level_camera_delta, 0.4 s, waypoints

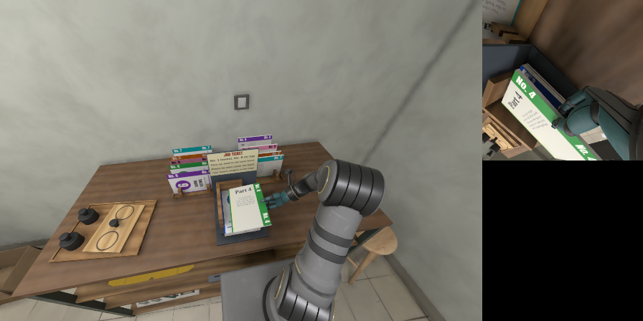R 89 583 383, -99 8 -12, 8 100 1, 0, tips 12 31 104, 18 44 104, 2 43 104. Base. Camera 695, 0 67 74, 100 0 0

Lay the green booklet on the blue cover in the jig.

R489513519501502491499t504538476i498476485m503488493 B500500500
